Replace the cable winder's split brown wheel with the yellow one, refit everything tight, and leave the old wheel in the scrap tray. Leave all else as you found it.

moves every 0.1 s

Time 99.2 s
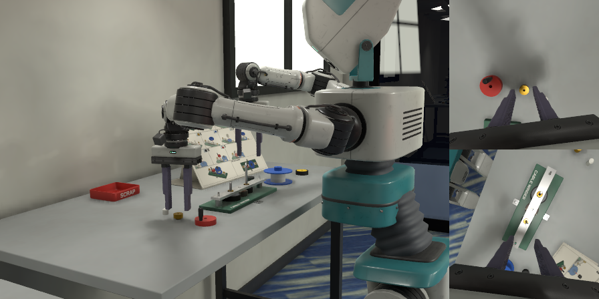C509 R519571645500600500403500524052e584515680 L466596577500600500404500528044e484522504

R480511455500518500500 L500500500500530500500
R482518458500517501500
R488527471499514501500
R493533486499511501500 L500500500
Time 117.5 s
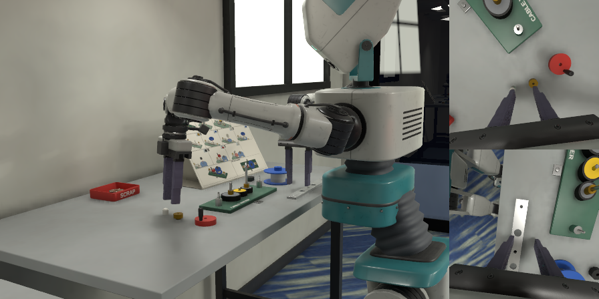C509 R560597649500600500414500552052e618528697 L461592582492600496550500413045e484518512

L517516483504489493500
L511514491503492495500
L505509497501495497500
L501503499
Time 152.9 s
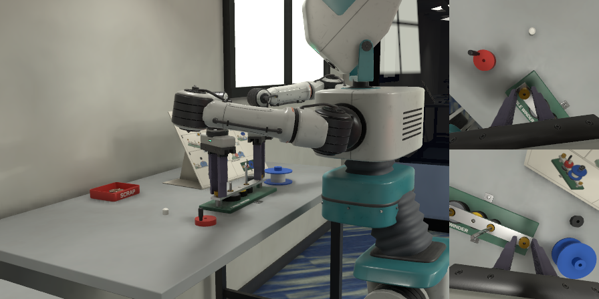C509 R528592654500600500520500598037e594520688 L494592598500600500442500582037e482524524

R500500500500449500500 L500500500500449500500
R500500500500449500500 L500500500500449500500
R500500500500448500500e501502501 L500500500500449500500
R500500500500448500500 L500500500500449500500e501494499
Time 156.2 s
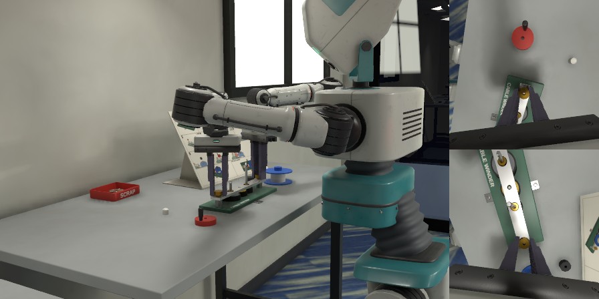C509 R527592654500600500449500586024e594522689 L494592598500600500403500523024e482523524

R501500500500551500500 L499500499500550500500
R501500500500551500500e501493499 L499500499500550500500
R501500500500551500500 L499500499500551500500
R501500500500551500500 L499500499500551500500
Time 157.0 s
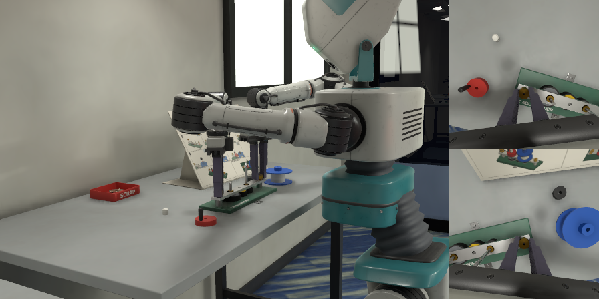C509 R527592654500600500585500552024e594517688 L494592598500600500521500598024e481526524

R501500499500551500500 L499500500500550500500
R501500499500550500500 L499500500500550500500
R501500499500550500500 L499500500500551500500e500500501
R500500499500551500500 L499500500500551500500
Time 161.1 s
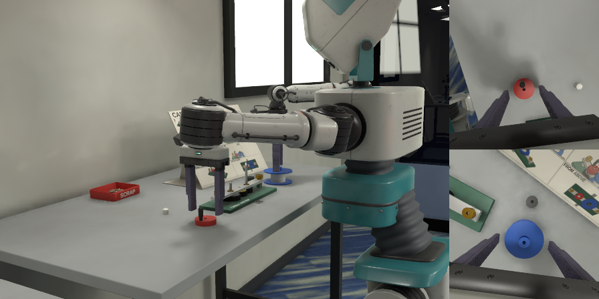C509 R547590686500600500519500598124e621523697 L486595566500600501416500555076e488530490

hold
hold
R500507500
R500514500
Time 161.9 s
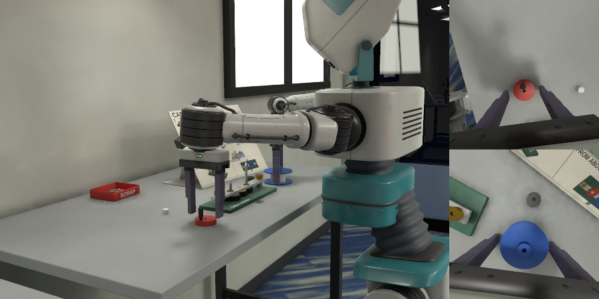C509 R547601686500600500519500598124e621528698 L486597565500600500414500552076e489530490

R500507500
hold
hold
R500500500500500500460
R500500500500500500460
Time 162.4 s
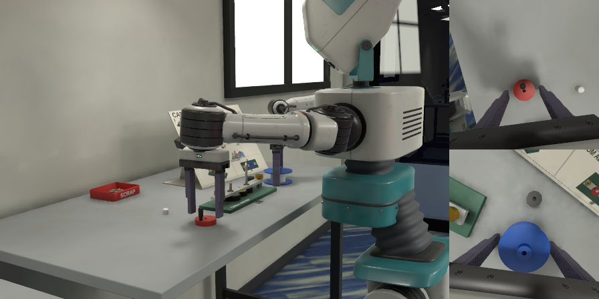C509 R547603686500600500519500598124e621528698 L486597565500600500414500552076e488530490

R500500500500500500460
R500500500500500500460
R500500500500500500490
R500500500500500500490
R500500500500500500490
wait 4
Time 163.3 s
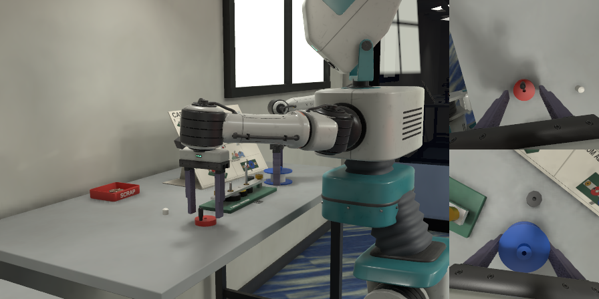C509 R547603686500600500519500598101e621528698 L486597565500600500414500552076e488530490

R500491500500498500500
R499480499500494500500
R496470494500489500500
R493464489500484500500e492483496
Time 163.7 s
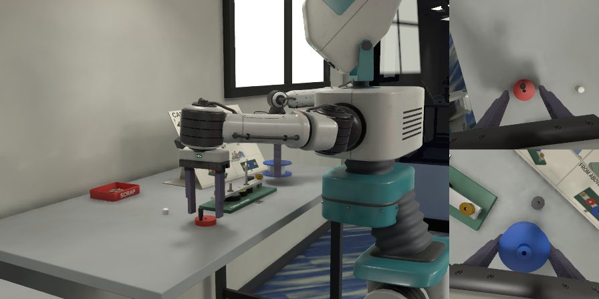C509 R546593684500600500506500600101e620526698 L486597565500600500414500552076e489530490

R490465484500482500500
R488468479500482500500
R485472475500482500500
R484475472500482500500
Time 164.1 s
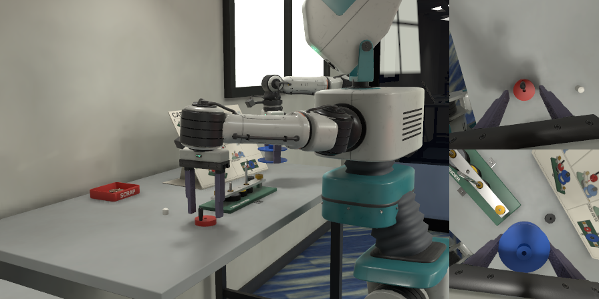C509 R540580675500600500478500598101e614519695 L486597565500600500414500552076e488530490

R482478471500481500500
R481481470500481500500
R481484468500482500500
R481485467500482500500
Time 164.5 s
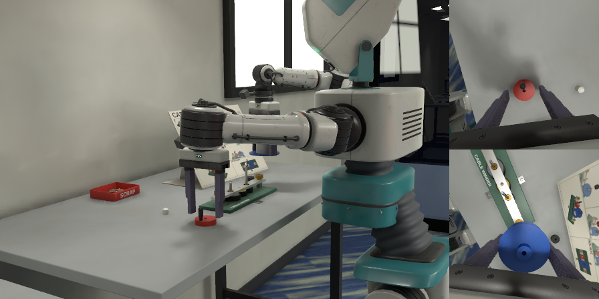C509 R532572661500600500451500587101e602515690 L486597565500600500414500552076e488530490

R481488467500482500500e473490484
R480490466500482500500e473491483
R479493466500482501500e473494482
R479496466499482501500
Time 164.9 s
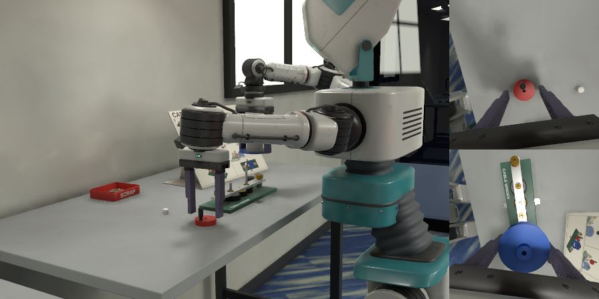C509 R523568646500600500429500570101e589511683 L486597565500600500414500552076e488530490

R480501467499482500500
R482507470500483500500
R488512480500488501500
R495514491500493501500
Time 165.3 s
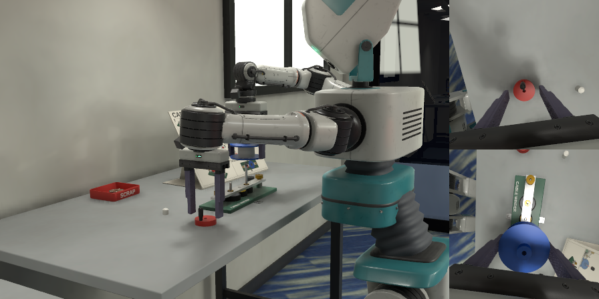C509 R516572635500600500415500553101e579512675 L486597565500600500414500552076e488530490

R499509498
R500503500
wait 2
R500500500
R500501500
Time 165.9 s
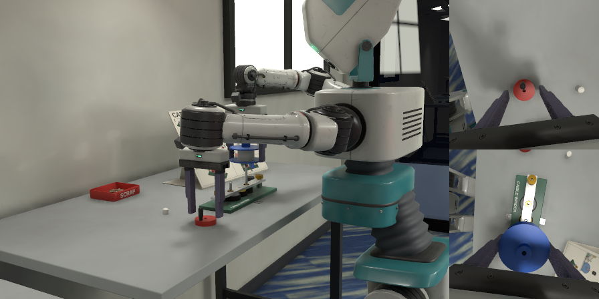C509 R516573635500600500415500552101e579514676 L486597565500600500414500552076e489530490

R500502500
R500503500
R500504500
R500504500
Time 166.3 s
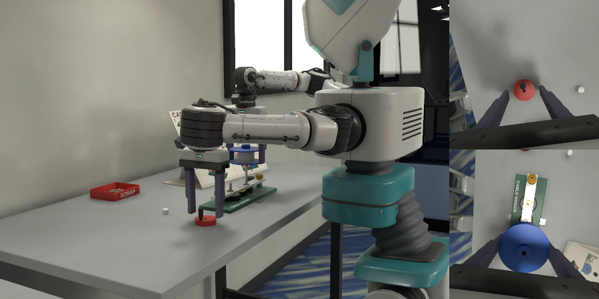C509 R516575635500600500415500552101e579514676 L486597565500600500414500552076e488530490

R500504500
R500505500
R500505500
R501505500
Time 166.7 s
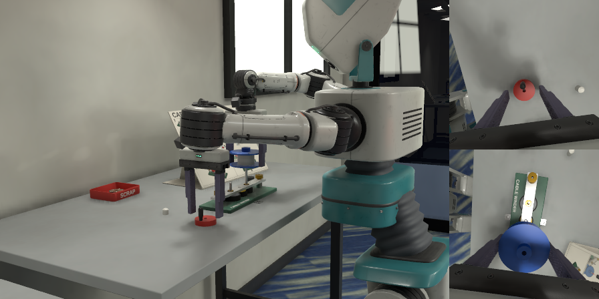C509 R516577635500600500415500552101e579516676 L486597565500600500414500552076e489530490

R501505500
R500505500
R500504500
R500504500
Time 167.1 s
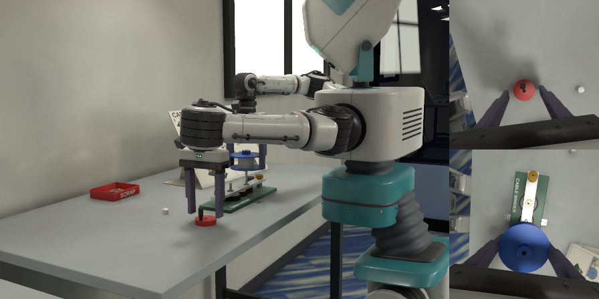C509 R516579635500600500415500552101e579517676 L486597565500600500414500552076e488530490

R500505500
R500505500
R500505500
R500505500
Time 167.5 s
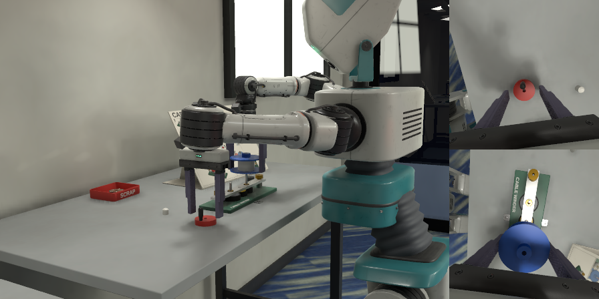C509 R516582635500600500415500552101e578518677 L486597565500600500414500552076e489530490

R500505500
R500504500
R500504500
R500505500
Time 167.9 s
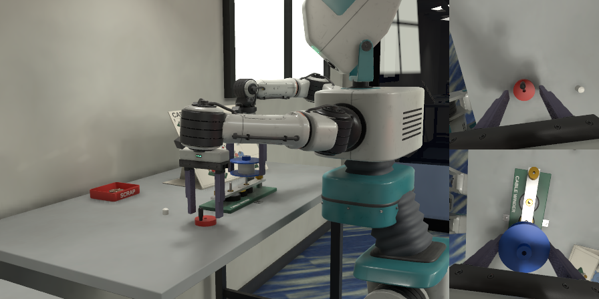C509 R516584635500600500415500552101e578519677 L486597565500600500414500552076e489530490

R500505500
R500504500
R500504500
R500505500
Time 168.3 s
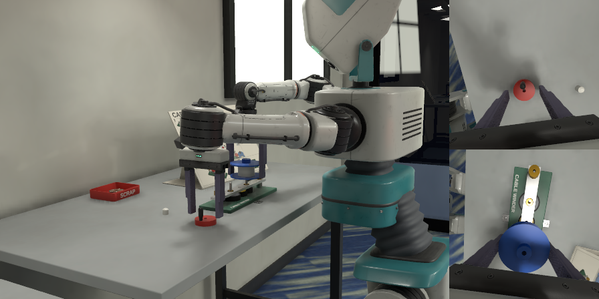C509 R516586635500600500415500552101e578520677 L486597565500600500414500552076e489530490

R500505500
R500505500
R500505500
R500505500
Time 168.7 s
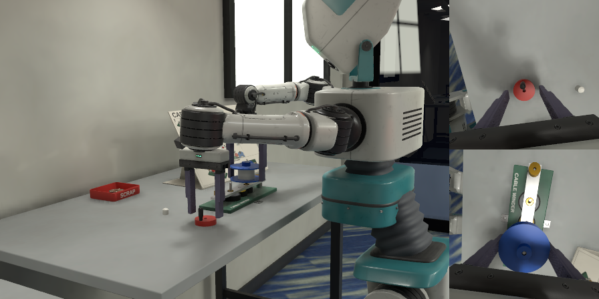C509 R516588635500600500415500552101e578521677 L486597565500600500414500552076e489530490

R500505500
R500504500
R500504500
R500505500
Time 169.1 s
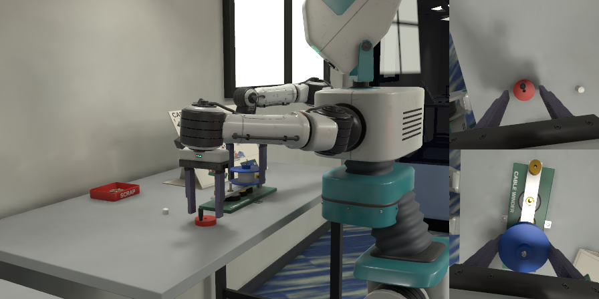C509 R516591635500600500415500552101e578522678 L486597565500600500414500552076e489530490

R500505500
hold
hold
R500501500500499500521 L500506500
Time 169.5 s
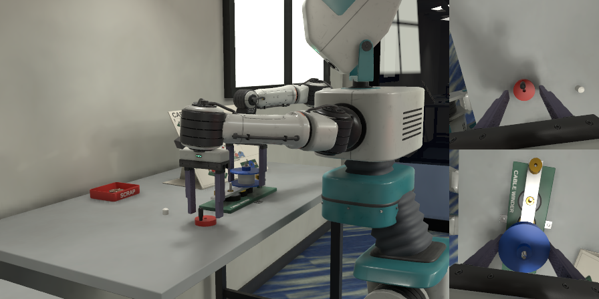C509 R516592635500600500415500552101e578523678 L486597565500600500414500552076e489530490

L500511500
L500512500
L500510500
hold
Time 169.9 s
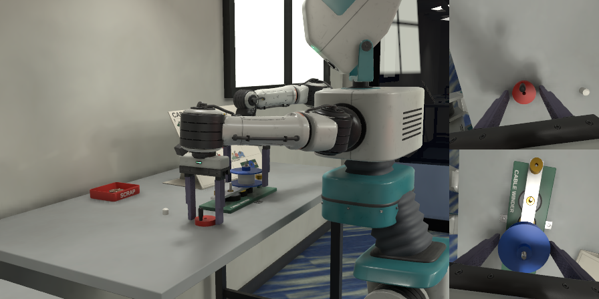C509 R516592635500600500414500551122e578523678 L486602565500600500414500552076e488532490

hold
L500500500500500500460
L500500500500500500460
L500500500500500500460
hold
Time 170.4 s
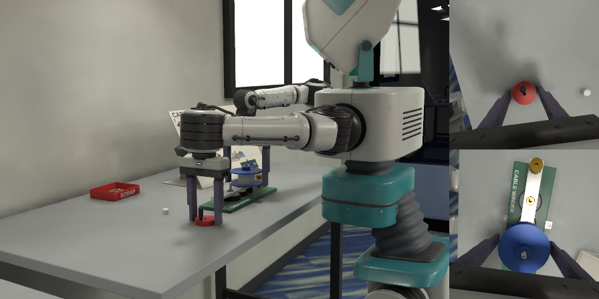C509 R516592635500600500414500551122e578523678 L486602565500600500414500552058e488532490

L500500500500500500460
L500500500500500500490
L500500500500500500490
L500500500500500500490
R500498500
R500491500
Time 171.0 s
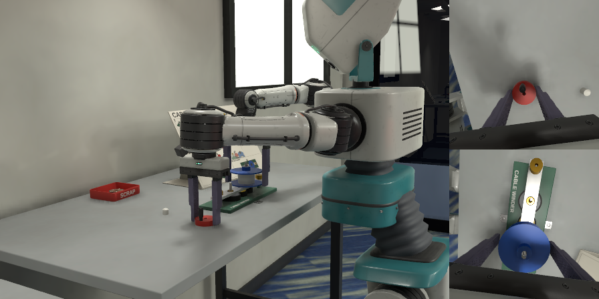C509 R516592635500600500414500551122e578523678 L486602565500600500414500552057e488532490

R500481500
R500469499
R500461501
R501465506500496500500
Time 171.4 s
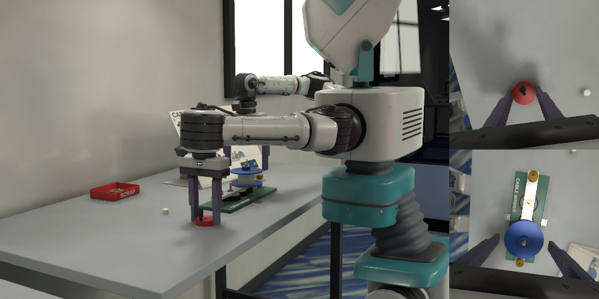C509 R516577635499600500414499551122e579517677 L486602565500600500414500552057e488532490

R502474514500492499460e507487501
R502484528500488499460
R503492540500484500460
R504499546500482500500
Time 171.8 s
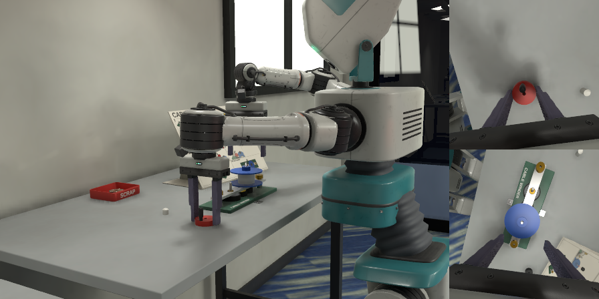C509 R517571649500600500405500532090e584515680 L486602565500600500414500552057e488532490

R505504546500481500460
R504508545500481500468
R504511545501482500500
R504515545501482500500
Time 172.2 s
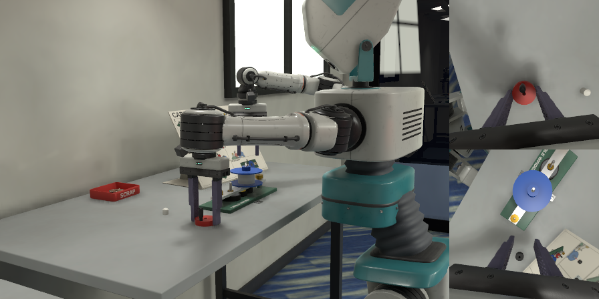C509 R519575669500600500400500504050e591519686 L486602565500600500414500552057e488532490

R504518543500481500500
R504522541501481500500
R503526538501481500500
R502530532500482500500
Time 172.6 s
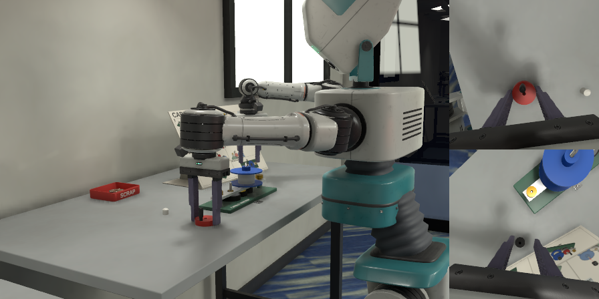C509 R521586687500600499403500475050e595525690 L486602565500600500414500552057e488532490

R502533525500483500500
R502530516501486500500
R501522507501490500500
R500511502
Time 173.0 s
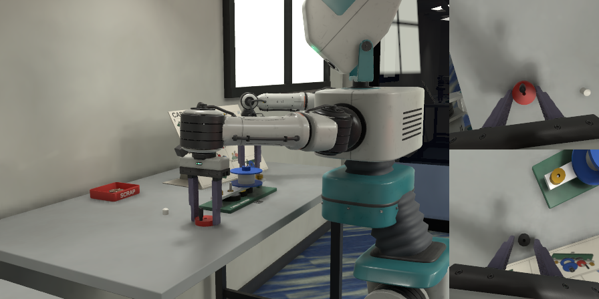C509 R522597693501600500409500458050e596532691 L486602565500600500414500552057e488532490

hold
hold
hold
hold
R500500499500480500500 L500491501
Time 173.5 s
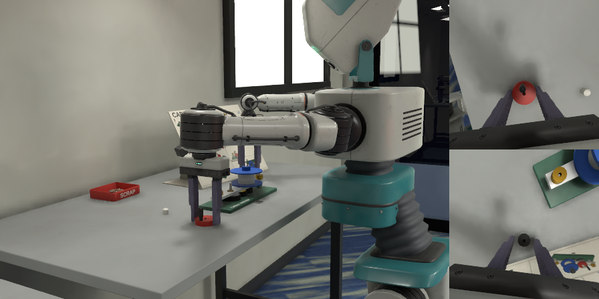C509 R522597693500600500411500454050e596532691 L486602565500600500414500552057e488532490

R500500500500463500500e501497500 L501480503
R500500500500473500500 L504469511
L508463522
L512464533e490478535
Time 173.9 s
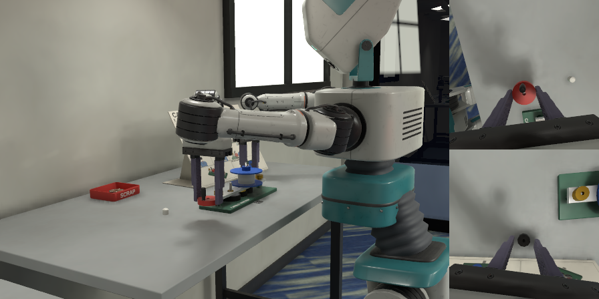C509 R522597692500600500430500428050e596531691 L487590570500600501414500552057e487527495

R500500500500500500500 L515470541e490478543
R500500500 L516477546e492481548
L517483549e495484550
L518489550
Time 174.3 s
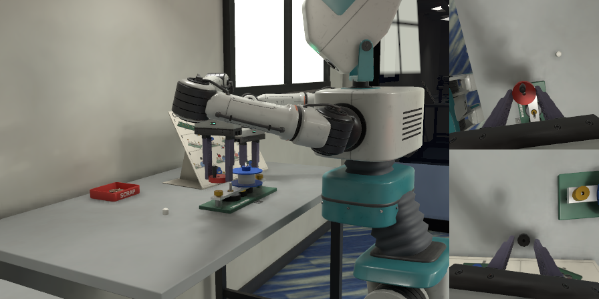C509 R521597692500600500430500428050e596531691 L495579590500600500414500552057e483518516

L518495550
L517503547
L514509540
L509514525
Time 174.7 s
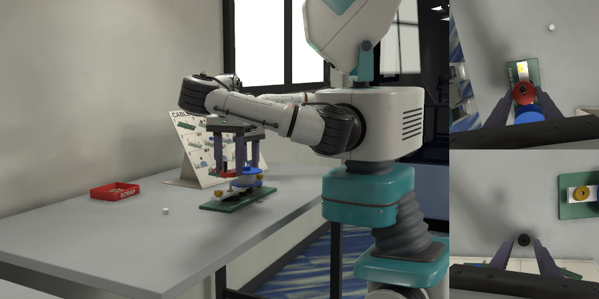C509 R522597693500600500430500428050e596531691 L503580612500600500414500552057e485517538

L504516511
L500511503
hold
hold
L500500499
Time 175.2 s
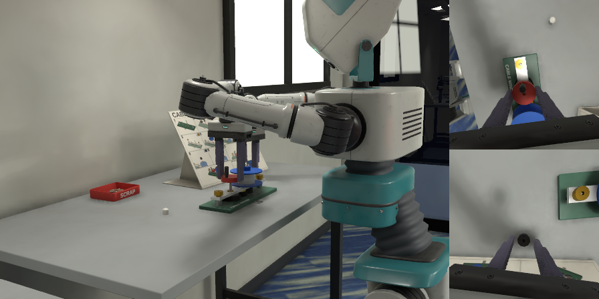C509 R521597692500600500430500428050e596531691 L503584613500600500414500552057e484519540

hold
L500501500
L500502500
L499504500
L499505500
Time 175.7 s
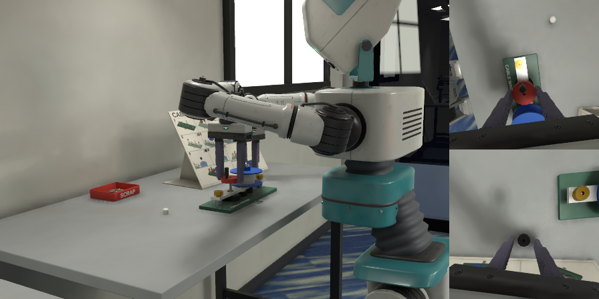C509 R522597693500600500430500428050e596531691 L503585613500600500414500552057e484519540

L500505500
L500505500
L500505500
L500505500
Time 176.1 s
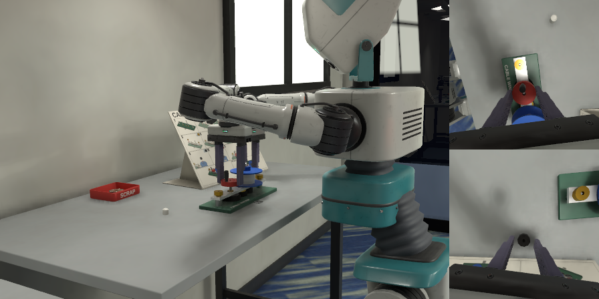C509 R522597693500600500430500428050e596531691 L503587613500600500414500552057e484520540

L500505500
L500505500
L500505500
L500505500
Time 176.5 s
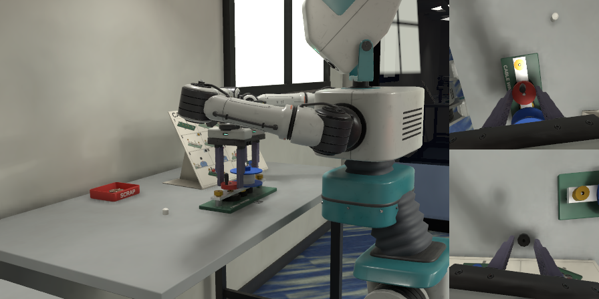C509 R522597693500600500430500428050e596531691 L503589613500600500414500552057e484522540

L500505500
L500505500
hold
L500501500
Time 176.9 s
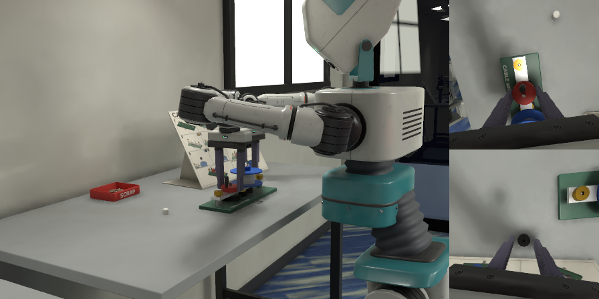C509 R522597692500600500430500428050e596531691 L503591613500600500414500552057e484522540

hold
hold
R500506501 L500501499500500500515
R500511501
R500512501 L500501500
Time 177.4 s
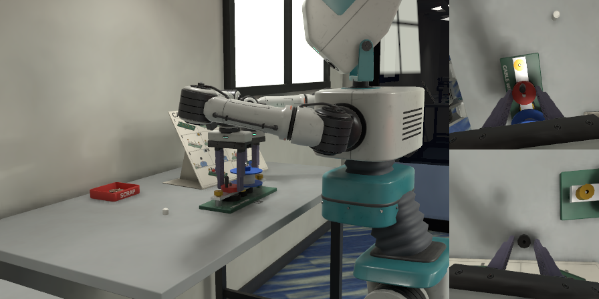C509 R521600693500600500430500428050e596532691 L503591613500600501414500552057e484522540

R500510500
hold
hold
R500500500
